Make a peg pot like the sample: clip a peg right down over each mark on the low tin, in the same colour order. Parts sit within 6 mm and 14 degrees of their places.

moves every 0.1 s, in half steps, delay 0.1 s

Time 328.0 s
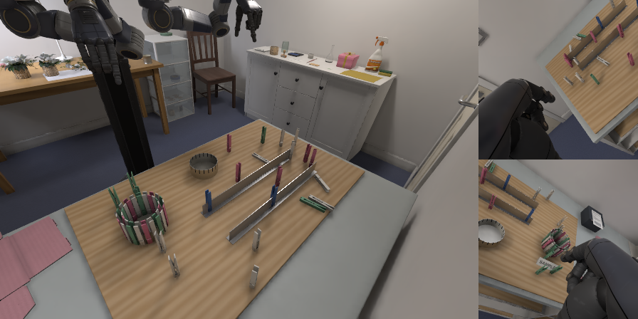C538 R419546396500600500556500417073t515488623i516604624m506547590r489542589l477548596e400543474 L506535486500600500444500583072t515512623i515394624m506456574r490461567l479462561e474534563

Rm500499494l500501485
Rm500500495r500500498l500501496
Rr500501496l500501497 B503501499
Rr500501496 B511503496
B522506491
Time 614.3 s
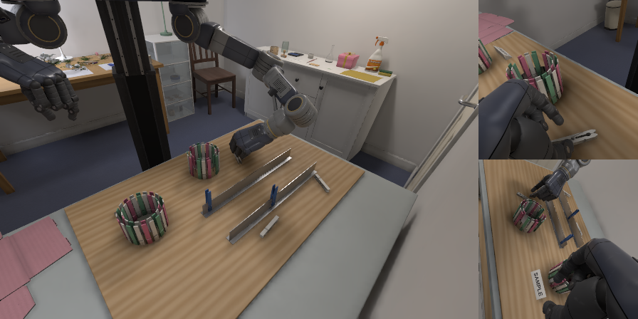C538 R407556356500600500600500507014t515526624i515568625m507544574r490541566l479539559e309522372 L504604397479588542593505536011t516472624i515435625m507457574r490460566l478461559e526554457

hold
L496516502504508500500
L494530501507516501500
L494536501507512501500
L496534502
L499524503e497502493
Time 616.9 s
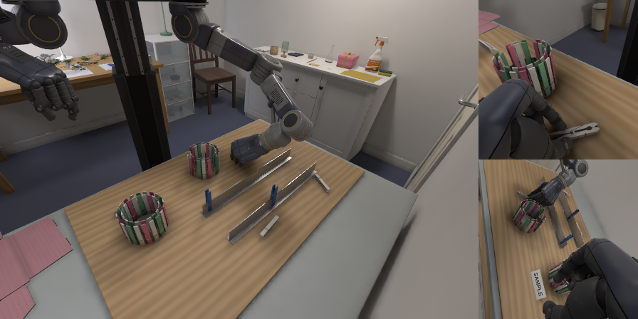C538 R407556356500600500600500507014t515526624i515568625m507544574r490541566l479539559e309522372 L503611397482586547596504529002t515468624i516445626m507456567r490460560l479460554e524556451

L498470501t501495499i501504499m500500501r500499501l500500501
L498458501
L501448502498500501500
L501454502493502499500e510478509
L499466503490502496500e510480513
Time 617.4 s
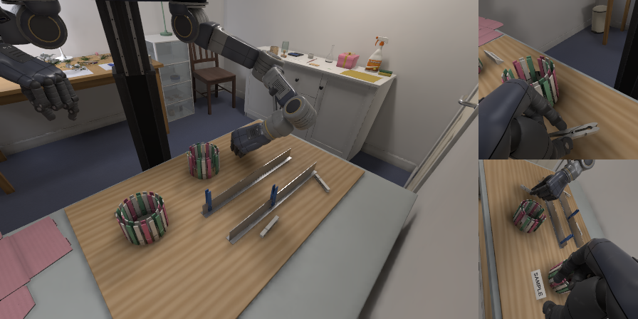C538 R407556356500600500600500507014t515526624i515568625m507544574r490541566l479539559e309522372 L503601397482587547596504529003t516468624i517445626m507456567r490459560l478460554e526553452

L498480501482504494500
L497492499473506494500
L497498499468508492500
L500498500466508491500
L500498500465508493500
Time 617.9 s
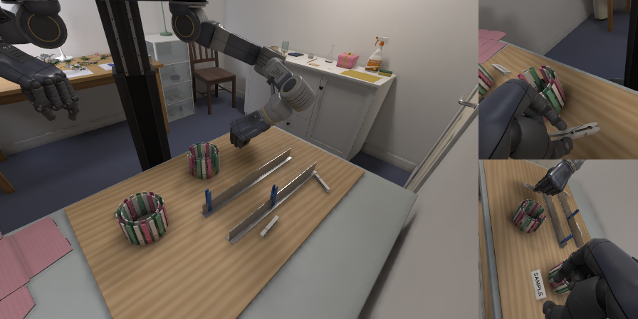C538 R407556356500600500600500507014t515526624i515568625m507544574r490541566l479539559e309522372 L503596396489595529597504523003t516468625i517445626m507456567r490459560l478460554e528551459

L500498500465508493500e499510539
L500498500465508493500
L498498501465508493500
L497500499465508495500
L499500498465510495500
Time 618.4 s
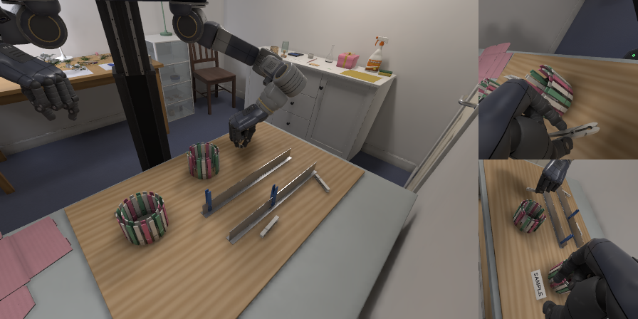C538 R407556356500600500600500507014t515526624i515568625m507544574r490541566l479539559e309522372 L503596394497600496599504514003t516468625i517445626m507456567r490459560l478460554e527555472

L500500500465510495500e483524537
L500500500464508498500
L500502500464508498500
L502502499464508498500
L502502499465508500500
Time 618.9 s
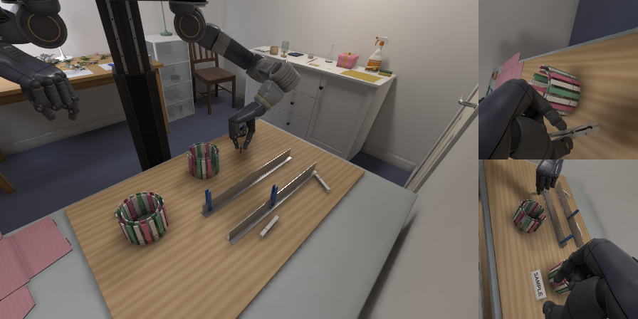C538 R407556356500600500600500507014t515526624i515568625m507544574r490541566l479539559e309522372 L504596392499593463600503505003t516468625i517445626m507456567r490459560l478460554e521564482

L502502499465508500500e469532530
L500502500465508500500
L500502500465508500500
L502502499463510500500
L501504497464510502500
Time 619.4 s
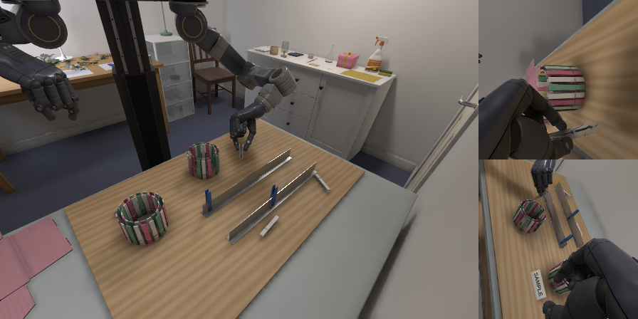C538 R407556356500600500600500507014t515526624i515568625m507544574r490541566l479539559e309522372 L504596391495575434600503496003t516468625i517445626m507456567r490459560l478460554e512574490

L501504497468508503500
L501504497470506502500e474522505
L502502499477504501500
L500500500486504502500
L500500500492502501500
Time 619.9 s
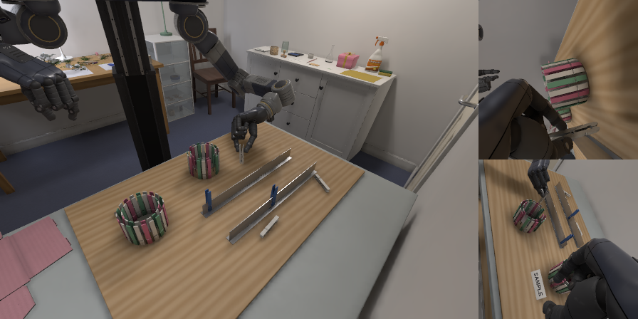C538 R407556356500600500600500507014t515526624i515568625m507544574r490541566l479539559e309522372 L504597389489553416599502488003t516468625i517445626m507456567r490459560l478460554e503581492

hold
hold
hold
L494512502503498503500
L493524503505498507500
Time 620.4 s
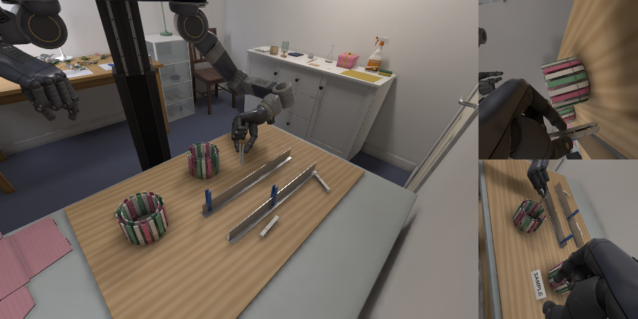C538 R407556356500600500600500507014t515526624i515568625m507544574r490541566l479539559e309522372 L504597389488550414599503487003t516468625i517445626m507456567r490459560l478460554e502582492

L494524502502498506500
L497518503
L497512503
L499508503
hold
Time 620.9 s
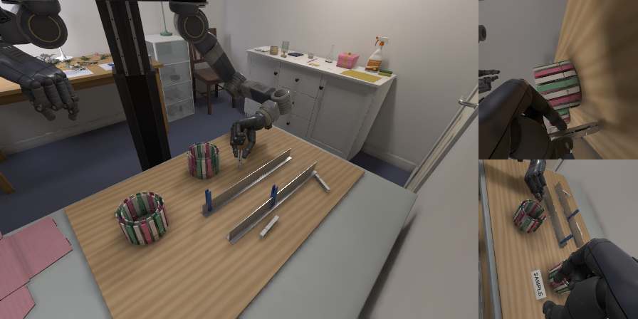C538 R407556356500600500600500507014t515526624i515568625m507544574r490541566l479539559e309522372 L503602389487551415599506489003t516468625i517445626m507456567r490459560l478460554e499584492

Lt501497499i500504499m500500501
Lt500499500i500501500
Lt500501500i500499500m500500499
Lt500502500i500498500m500500499
Lt500503500i500497500
